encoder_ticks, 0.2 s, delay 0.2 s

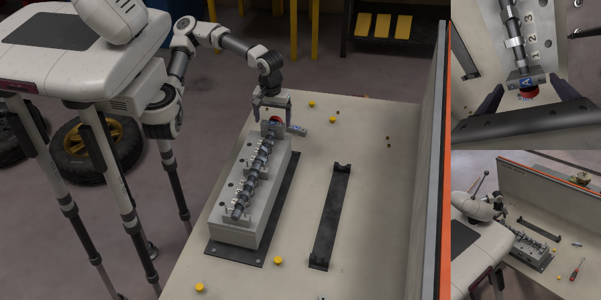R joints -101 109 77 127 67 89 -118, 543 192 1007, 0 0 -100, -100 1 0, 95. Torso joints 620. Base. Camera 904 -949 1997, -32 66 -68, 93 34 -11
903,3286,2919,3499,2809,3056,701,95,620,0,0,2048

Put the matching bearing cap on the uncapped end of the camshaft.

900,3281,2922,3359,2817,3113,867,104,620,0,0,2048
